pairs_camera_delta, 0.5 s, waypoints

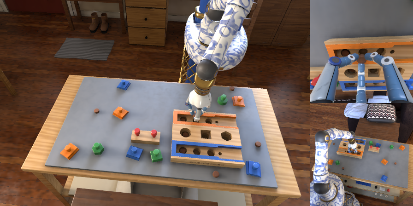R 179 50 964, -1 66 75, 79 47 -40, 18, tips 0 -16 146, 16 8 146, -15 8 146. Base. Camera 843, 1 -65 -76

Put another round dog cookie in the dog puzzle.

position x=+3 y=+4 z=+5 rotation rx=+0.0 ry=+0.1 rz=-0.4 grip=-14 thumb thumb_x=+0 thumb_y=+7 thumb_z=-3 index index_x=-9 index_y=-6 index_z=-5 middle middle_x=+9 middle_y=-5 middle_z=-4 | base forward=+0 left=+0 turn_left=+0.0
